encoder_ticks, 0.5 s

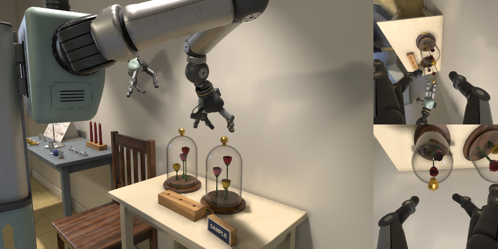R joints 112 40 -111 127 -65 -23 72, 549 -128 302, 54 12 -83, -21 98 0, 69, tips 0 -44 145, 23 101 130, 0 42 147, -23 99 132. L joints 138 77 -110 127 -74 23 -32, 469 278 439, 32 -37 -87, 94 6 32, 54, tips 0 37 145, 23 -101 131, 0 -35 146, -23 -103 129. Torso joints 791. Base. Camera -101 -867 465, 55 82 -15, 83 -56 -1
3319,2499,784,3489,1313,1786,2866,69,0,-44,145,23,101,130,0,42,147,-23,99,132,3616,2919,793,3489,1209,2305,1679,54,0,37,145,23,-101,131,0,-35,146,-23,-103,129,791,0,0,2048

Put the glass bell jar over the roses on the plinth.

3366,2509,819,3512,1268,1847,2895,73,0,-46,145,23,102,129,0,44,147,-23,102,130,3616,2918,792,3488,1209,2304,1679,55,0,37,145,23,-103,128,0,-36,146,-23,-102,129,791,0,0,2048
